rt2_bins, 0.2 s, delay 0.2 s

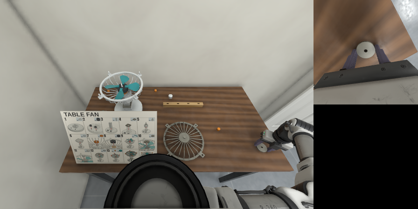R 491 -592 15, 1 0 -100, -51 -86 0, 53. Base. Head 0 52. Camera 246 0 703, 62 0 -78, 0 -100 0

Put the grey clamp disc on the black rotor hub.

0 137 155 141 128 130 133 156 128 128 128 128 128
